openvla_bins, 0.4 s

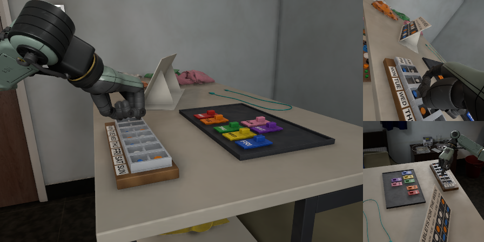R -126 20 582, 13 88 45, 47 -46 76, 0, tips 41 93 113, 37 131 145, 7 49 77, -14 45 71. Base. Camera 230, -3 -96 -29

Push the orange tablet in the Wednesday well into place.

135 130 110 128 128 128 0 128 128 128 128 128 128 128 128 128 128 128 128 128 128 128
